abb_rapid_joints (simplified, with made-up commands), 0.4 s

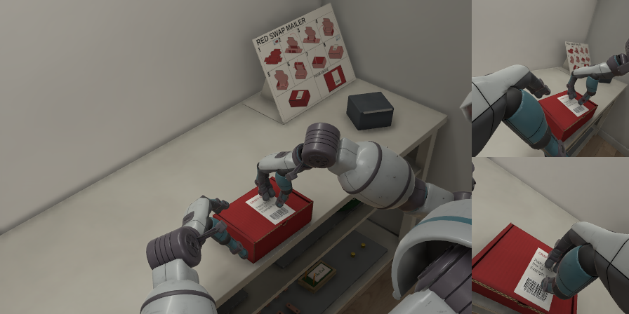R joints 52 23 -31 118 12 -95 38, 693 -102 105, 2 0 -100, 100 -3 2, 20, tips 21 38 153, 30 78 155, 6 78 155. L joints 49 50 -29 114 87 -47 16, 640 111 174, -16 -70 -70, -90 40 -19, 119, tips 21 13 152, 30 -125 155, 6 -130 155. Torso joints 444. Base. Camera -90 835 1154, 56 -57 -60, -71 -70 0
T_ROB_R: MoveAbsJ [52.2,23.0,-31.0,117.7,11.8,-95.2,38.3], v10, fine, tool0;
T_ROB_R: g_MoveTo 20.0;
T_ROB_R: Set_thumb [21.3,37.8,153.2];
T_ROB_R: Set_index [29.5,78.3,154.7];
T_ROB_R: Set_middle [6.1,78.1,154.8];
T_ROB_L: MoveAbsJ [48.9,50.0,-28.8,114.2,87.0,-46.8,16.1], v10, fine, tool0;
T_ROB_L: g_MoveTo 119.0;
T_ROB_L: Set_thumb [21.2,13.4,152.0];
T_ROB_L: Set_index [29.8,-124.9,155.0];
T_ROB_L: Set_middle [5.9,-130.2,154.8];
Set_torso [443.7];
Set_base [0.0,0.0,0.0];

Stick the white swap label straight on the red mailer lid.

T_ROB_R: MoveAbsJ [48.6,30.7,-24.0,125.9,18.3,-91.0,33.9], v200, fine, tool0;
T_ROB_R: g_MoveTo 38.5;
T_ROB_R: Set_thumb [21.2,26.7,153.2];
T_ROB_R: Set_index [29.6,88.4,154.7];
T_ROB_R: Set_middle [6.1,89.3,154.8];
T_ROB_L: Set_thumb [21.2,13.4,151.6];
T_ROB_L: Set_index [30.0,-129.0,153.7];
T_ROB_L: Set_middle [5.9,-130.4,154.8];
Set_base [-0.1,0.0,0.0];
